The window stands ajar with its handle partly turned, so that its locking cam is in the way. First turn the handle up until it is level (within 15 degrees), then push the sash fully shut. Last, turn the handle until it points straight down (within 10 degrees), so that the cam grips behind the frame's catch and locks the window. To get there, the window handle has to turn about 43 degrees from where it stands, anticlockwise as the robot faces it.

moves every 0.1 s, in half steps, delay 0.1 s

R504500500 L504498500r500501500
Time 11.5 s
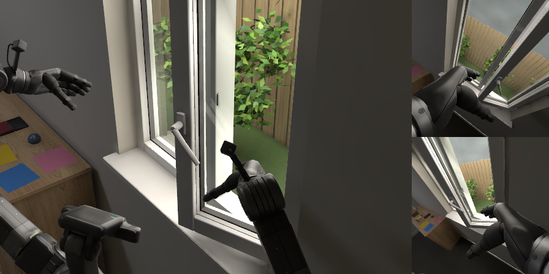C533 R514689500442564550563496578096t515488623i521606624m504606625r487607622l472604602e552725421 L424677577583554485485496401096t515512623i521394624m504394625r487393622l472396602e351722546

L514510500500498500500t500494501i500506501m500506500r500506500l500504502
L530528502498496498500t500489501i500511501m500512500r500512500l500509504
L550552504496492496500t500488501i500512501m500512500r500512500
L566568508494490494500t500488500i500512500m500512500r500512500
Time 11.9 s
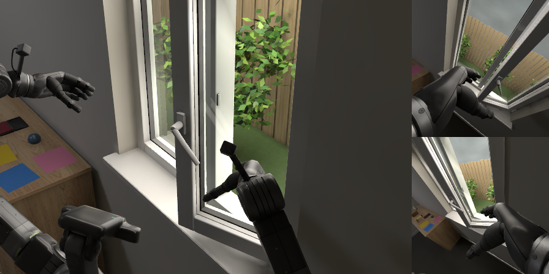C533 R514689500442564550563496578096t515488623i521606624m504606625r487607622l472604602e552725421 L427680577584553487487495401086t515504624i521404626m504403625r487402622l472402605e350723547

L576576508494488494500t500488500i500511500m500512500r500512500l501505503
L578578508494488494500t500488500i500511500m500512500r500512500l501510503
L580576506492488494500t500488500i500511500m500512500r500512500l500515503
L580574506492488494500t500489500i500511500m500512500r500512500l500515501
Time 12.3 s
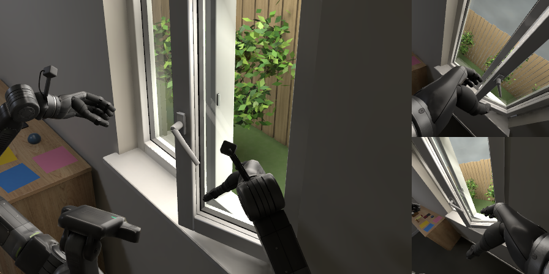C533 R514689501442564550563496578096t515488623i521606624m504606625r487607622l472604602e552725421 L442695579587549491495492400056t515489624i521418626m504418625r488418622l473412609e349731552

L582570506492486494500t500491500i500505500m500505500r500505500l500511500
L582570508492486492500t500498500i500505500m500505500r500505500l500504500
L584568508492484492500t500498500l500503500
L586566508492484492500t500497499i500504499r500502500
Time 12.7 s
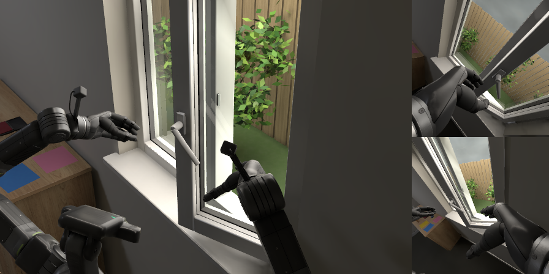C533 R514689501442564550563496578096t515488623i521606624m504606625r487607622l472604602e552725421 L458710581590544497503486401039t515480624i521427626m504427625r488427622l472424609e351731555

L592562506492482492500t501483497i500509498m500505499
L592556506490482490500t500498500i500502500m500501500
L586546506490484490500t500503501i500498501m500499500
L574536506492486492500
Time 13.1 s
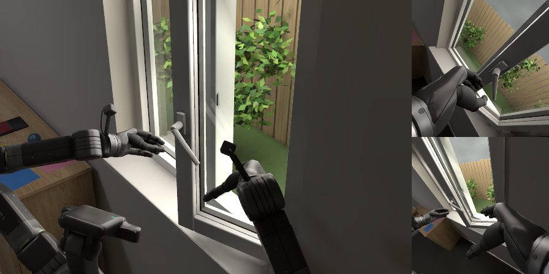C533 R514689501442564550563496578096t515488623i521606624m504606625r487607622l472604602e552725421 L475722583592539505514479403026t515472623i521432625m504430625r488428622l472426609e357719553

L550520504496490494500m500499500
L524508502i500499500
hold
hold
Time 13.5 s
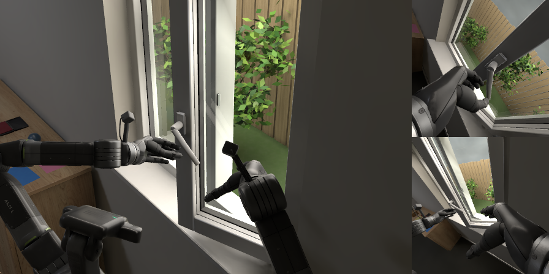C533 R515689501442564550563496578096t515488623i521606624m504606625r487607622l472604602e552725421 L484726583593536509519476405034t515477625i521429626m504428625r488428622l472426609e366709552

hold
hold
hold
L504496498
hold
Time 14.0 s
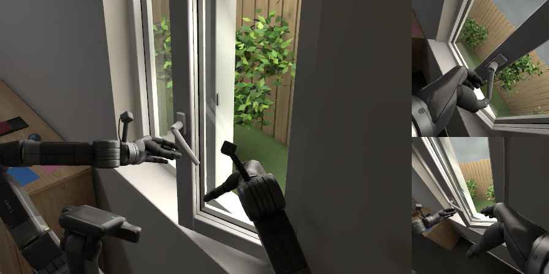C533 R514689501442564550563496578096t515488623i521606624m504606625r487607622l472604602e552725421 L483726583593536509518476405034t515478625i521429626m504428625r488428622l472426609e366709552

hold
L502498500
hold
hold
L524514504
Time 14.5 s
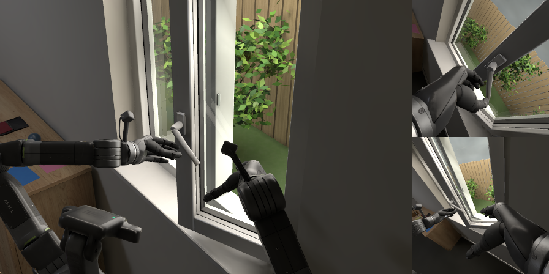C533 R514689501442564550563496578096t515488623i521606624m504606625r487607622l472604602e552725421 L484725583593536509518476405034t515478625i521429626m504428625r488428622l472426609e367709552

L546528508500502500500e542490528
L572538510e568494552
L584534510t500497500i500504500m500503500r500503500l500503500e582502564
L586534508t500494500i500506500m500508500r500509500l500508500e586504560
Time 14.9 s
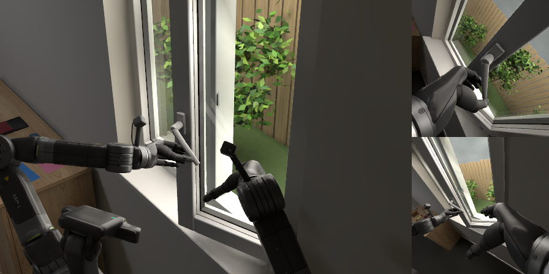C533 R514689500442564550563496578096t515488623i521606624m504606625r487607622l472604602e552725421 L493731585593536508518476405034t515477625i521429626m504429625r488428622l472426609e374707557

L574532500i500506500m500510500r500505500l500505500e580508550
L554530488t500495500i500506500m500505500r500505500l500505500e562518546
L534524478t500495500i500505500m500503500r500504500l500504500e548536552
L522506478t499500500i500501500e534530538
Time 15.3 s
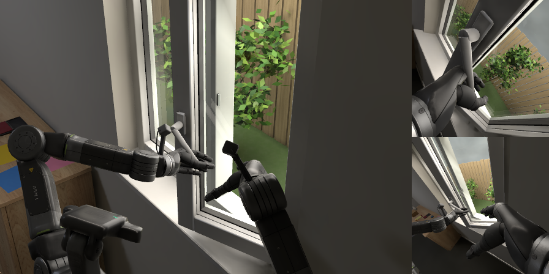C533 R515689501442564550563496578096t515488623i521606624m504606625r487607622l472604602e552725421 L507737584593536508518476405019t515471625i521437626m504437625r488435622l472433609e390709568

L522484480498500498500t500491497i500506498m500504499e528512518
L526468478498502496500t502481494i500511497m500507498r500507500l500507500e526504510
L532456472498502492500t502478492i499512496m500507498e530510514
L540442466498504490500t501486495e536518522
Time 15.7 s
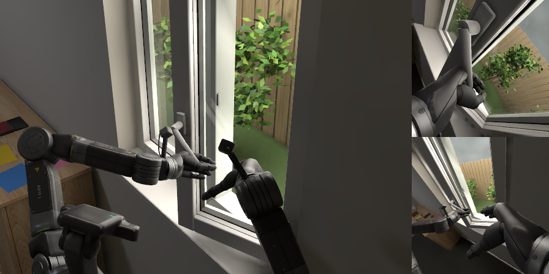C533 R513689502442565550563496578096t515488623i521606624m504606625r487607622l472604602e552725421 L509737583594532508518471406000t516457621i521444624m504443624r487442622l472440610e395714574

L546428462498504490500t499513505i500494502m500495502r500495500l501495500e540518520
L542420466496502490500i501493502r500494500e540514516
L534418470494500490500i501493502e536512514
L526416476494498492500m500498500e534506510
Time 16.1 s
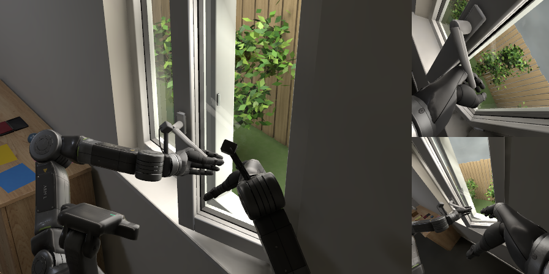C533 R515689501442564550563496577096t515488623i521606624m504606625r487607622l472604602e552726420 L514730579598522504512465407011t515465624i521438626m504440625r487439622l473437610e401721580

L516420482494498494500e528500502
L512424486496496496500e522494498
L508430488496498498500i500501500e518490496
L504444490
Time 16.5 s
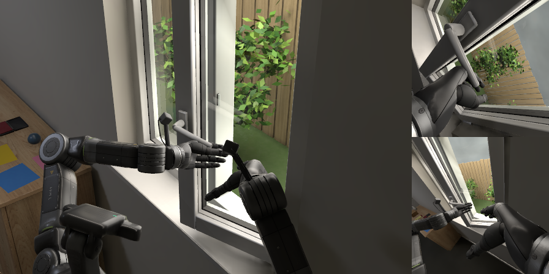C533 R515689501442564550563496578096t515488623i521606624m504606625r487607622l472604602e552726420 L517721578599513503508458410015t515467625i521435626m504439625r488438622l473436610e405726583

L502456494502500504500i500503499
R498498490 L508466508502504506500i501503499
L516470522500508506500i501504499
L526474536498514506500
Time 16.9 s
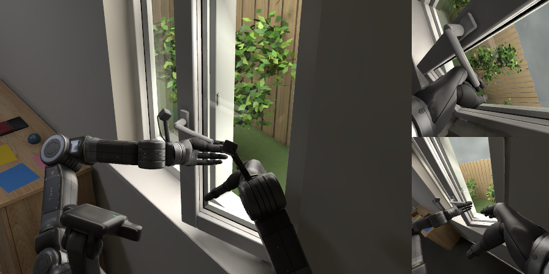C533 R515689501442564550563496578096t515488623i521606624m504606625r487607622l472604602e552725420 L518719579600509501505454411014t515467625i521437625m504439625r488438622l473436610e405728584

L532476544496520506500
L536476544494522502500i500502500
L536476538490520498500
L528476528490516496500e510498500
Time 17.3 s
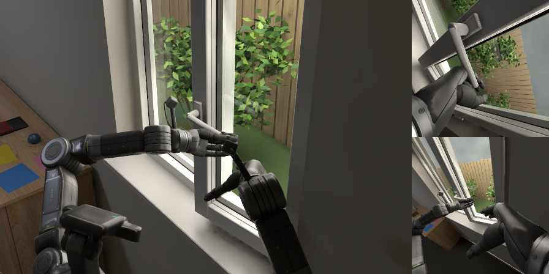C533 R515689501442564550563496578096t515488623i521606624m504606625r487607622l472604602e552725421 L524718589599504489493447416014t515467625i521439625m504439625r488438622l473436610e405731586

L520476516490512498500e510488496
L512478508492510500500e508488496
L508480502496508500500e508488496
L506482500498504502500e508486494
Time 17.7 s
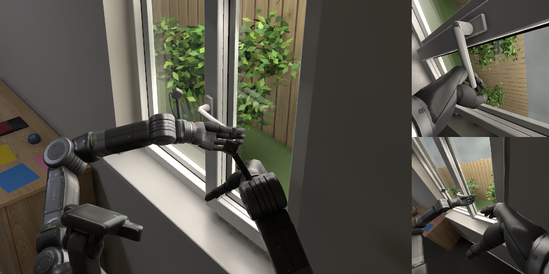C533 R515689501442564550563496578096t515488623i521606624m504606625r487607622l472604602e552725421 L528716593598497481483439423014t515467625i521439626m504439625r488438622l473436610e405732586

L506484500500504504500e508480492
L508484500500504504500i499503499
L508484500502504504500
L506486498504504506500
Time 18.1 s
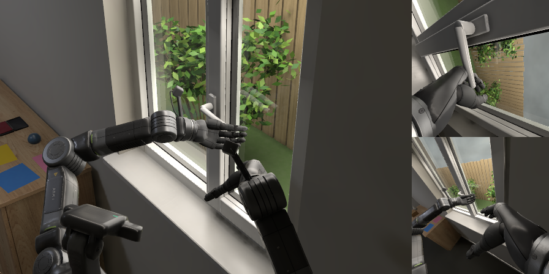C533 R515689501442564550563496578096t515488623i521606624m504606625r487607622l472604602e552725421 L530715594597493479479436426014t515467625i521439625m504439625r488438622l473436610e405731586

L508488500
L508488500i501502500
L508488500508504508500
R502498498
